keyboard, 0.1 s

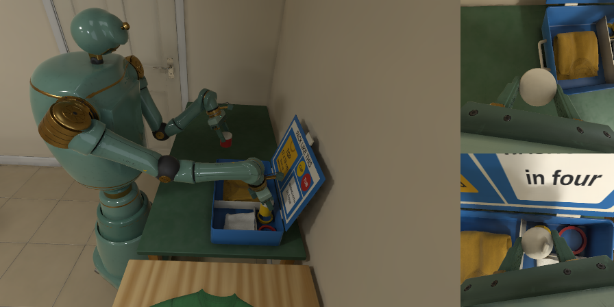R 191 730 672, 42 90 14, 29 1 -96, 50. L 12 653 1029, 44 88 -16, -33 0 -94, 59. Base. Camera 1597, 3 59 80, 100 -5 0

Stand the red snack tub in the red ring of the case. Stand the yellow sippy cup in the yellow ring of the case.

R> d1 f1 w1 x10 L> x9
